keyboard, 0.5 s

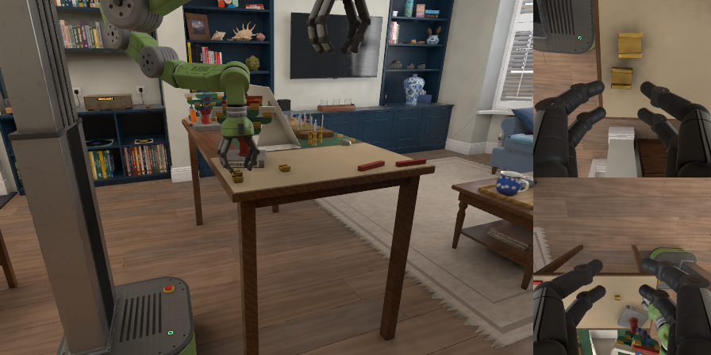R 147 -42 709, 0 100 0, -93 0 -36, 43, tips 18 -30 147, 18 29 147, -18 29 147, -18 -29 147. L -87 280 917, 0 100 0, 94 0 35, 41, tips 18 28 147, 18 -29 147, -18 -28 147, -18 28 147. Base. Camera 1158, 0 33 94, 100 1 0

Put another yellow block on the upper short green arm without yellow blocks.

R> x1 L> a1 f32 e2
